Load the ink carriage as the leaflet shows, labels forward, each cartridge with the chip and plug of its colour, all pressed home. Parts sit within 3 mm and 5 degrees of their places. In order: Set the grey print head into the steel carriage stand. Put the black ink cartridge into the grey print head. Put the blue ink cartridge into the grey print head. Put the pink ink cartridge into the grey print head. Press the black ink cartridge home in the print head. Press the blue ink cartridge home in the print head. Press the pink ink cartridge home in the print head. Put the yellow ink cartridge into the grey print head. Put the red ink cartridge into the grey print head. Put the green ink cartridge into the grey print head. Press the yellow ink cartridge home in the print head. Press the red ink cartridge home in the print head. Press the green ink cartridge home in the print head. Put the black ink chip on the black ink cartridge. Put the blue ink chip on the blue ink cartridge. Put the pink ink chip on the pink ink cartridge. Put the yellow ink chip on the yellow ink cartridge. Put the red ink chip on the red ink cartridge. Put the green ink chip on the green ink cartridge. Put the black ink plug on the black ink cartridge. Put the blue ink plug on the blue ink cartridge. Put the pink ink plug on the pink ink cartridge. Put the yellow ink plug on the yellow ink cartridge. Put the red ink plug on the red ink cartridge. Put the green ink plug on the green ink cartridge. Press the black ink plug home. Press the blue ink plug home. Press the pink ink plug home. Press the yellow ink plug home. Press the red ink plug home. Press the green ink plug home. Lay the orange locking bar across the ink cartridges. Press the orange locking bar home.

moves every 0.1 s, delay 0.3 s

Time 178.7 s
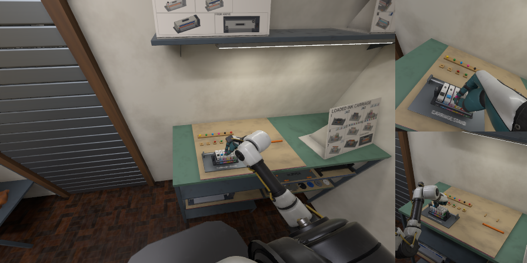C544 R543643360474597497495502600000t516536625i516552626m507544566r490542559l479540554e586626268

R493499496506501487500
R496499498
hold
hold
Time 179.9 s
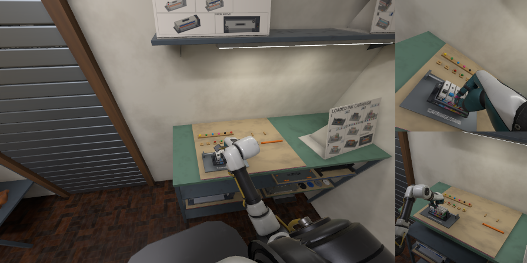C544 R541644359496600508495492600000t516536625i516552626m507544566r490542559l479540554e563637263

hold
hold
Rt501508498i500497499
Rt500503499i500499500
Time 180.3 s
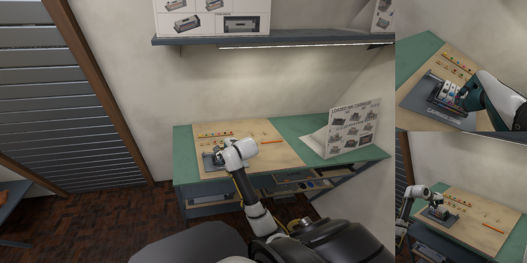C544 R541644359498600508495492600000t516536625i516552626m507544566r490542559l479540554e562637263

Rt500499500i500501500
Rt500497500i499503501
Rt500495500i499505501
Rt500487499i498518499m500499504r500499503l500500502
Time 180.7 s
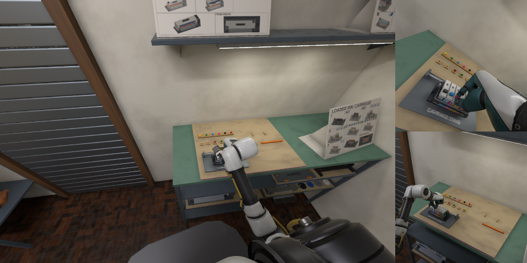C544 R541644359498600508495492600000t515535626i516553626m507544566r490542559l479540554e562637263

Rt500492499i499516499m500500506r500498503l500499504
Rt500497499i499510498m500500503r500498504l500499504
Ri500502500m500500502r500499503l500499503
Ri500499500m500499503
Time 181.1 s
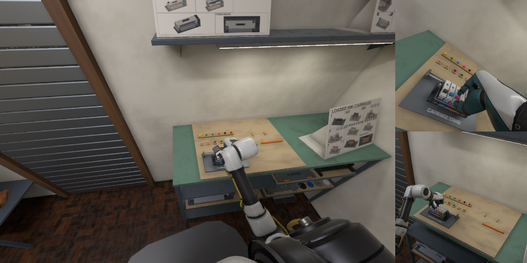C544 R541644359498600508495492600014t515525625i515565626m507544569r490541562l479540556e562637263

Rt500501500r500500502l500500501
Rm500500502
Rm500501501
hold
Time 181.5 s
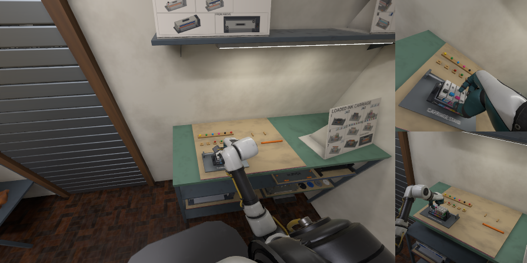C544 R541644359498600508495492600014t515526624i515567625m507543573r490540565l478539559e562637263

R499497500
R500490500
R501483503
R508484516499499500500
R516490531498498500500
R526496547497497499500
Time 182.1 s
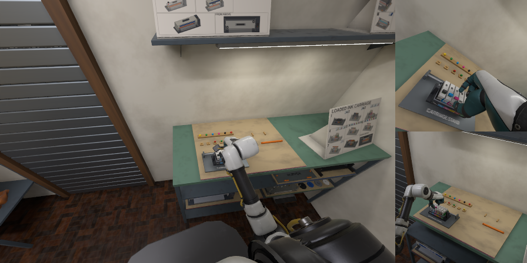C544 R542641359498600508495492600014t515527624i515567625m507544574r490540565l478539559e563636266

R531499558497497499500
R535503564497497499500
R534511563497497499500
R529528553498497499500
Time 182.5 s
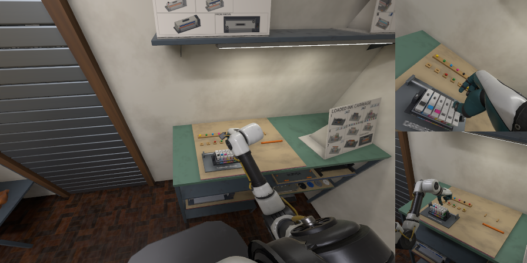C544 R551639376498600504491496600014t515527624i515567625m507544574r490540565l478539559e574628281

R521541540499498499500
R512539522
R503525507501499499500
R499512500
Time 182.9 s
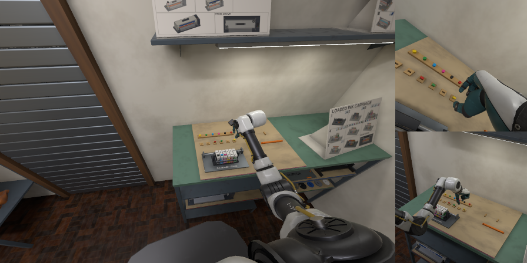C544 R564650398499600499487501599014t515527624i515567625m507544574r490540565l478539559e571619297

hold
hold
hold
R500505498t500505500i500495500
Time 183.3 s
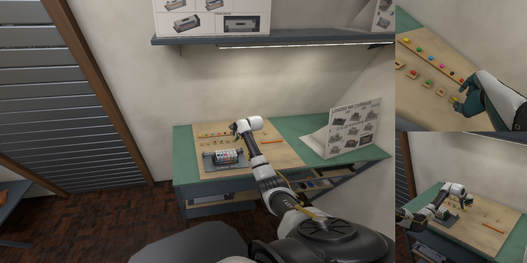C544 R565657401499600500486500599014t515527624i515567625m507544574r490540565l478539559e568620298

R500511498501499499500
R500511498t500505500i500495500
R499505499t500505500i501495500
Rt500504500i501495500
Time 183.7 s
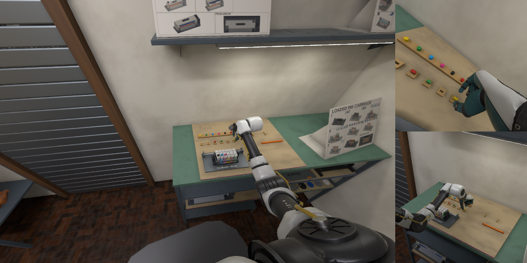C544 R565660400500600500486500599009t515530625i515564625m507544574r490540565l478539559e568620297

Rt500505500i501495500
R500498498t499505500i500495500
Rt499505500i500495500
Rt500505500i501495500
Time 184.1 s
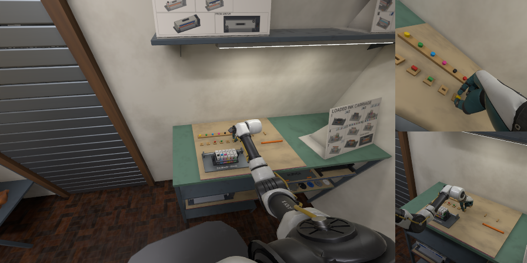C544 R565661400500600500486500599001t515535625i516558626m507544574r490540565l478539559e568621297

Rt501503499i501496499
R499497499t501506497i501494497m500500497r500501498l501500498
R499493499r500500497
R499477499t501509498i501492498m500500497l501500497
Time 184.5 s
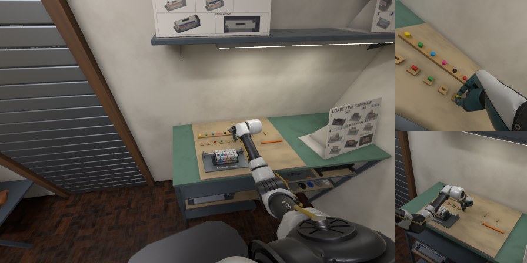C544 R565661400500600501486500599000t515538625i517556626m507544574r490540565l478539559e568621297

R499459497m500500497r500500497
R494447487499500502500m500500497l500500498
R488449473497500504500
R481464455496500508500i501491497m500500497r499501498l500501498
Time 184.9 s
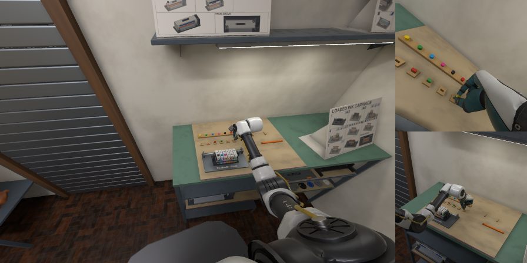C544 R565653400500600501486499599000t515539625i516555626m507544570r491540562l479539556e570620297

R475481441495501510500
R473494434493500512500
R472498434493500512500
R476501445494500510500
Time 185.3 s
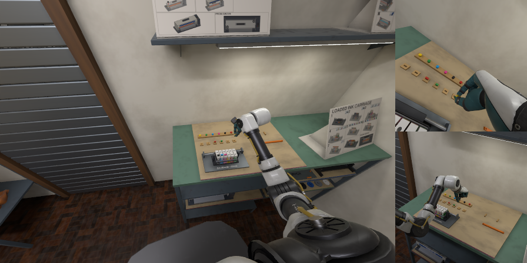C544 R560639387493600497486502599000t515538625i516555626m507544567r490541560l479540554e577619293

R480503457495500508500
R488506476497499505500
R494507491
R498505499499500501500
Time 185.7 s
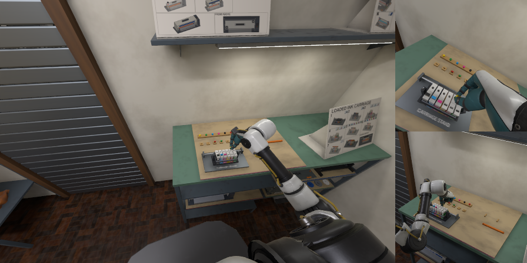C544 R548639362478597490486507599000t515538625i516555626m507544566r490541559l479540554e596617274

hold
hold
hold
R499500499503503501500
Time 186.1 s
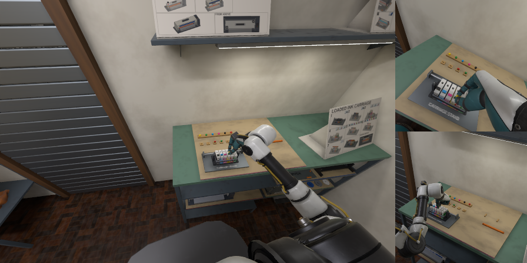C544 R547641359476596488486508599000t515538625i516555626m507544566r490541559l479540554e597617272

R499501498505505502500
R499502498504504501500
R499503500
R499502502
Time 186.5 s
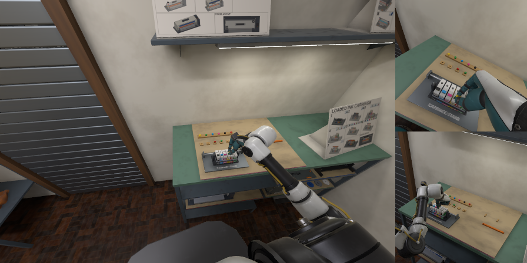C544 R547642359474596492489505599000t515538625i516555626m507544566r490541559l479540554e598617269

R499501503
R499500503
R499500503
R499501501501500498500
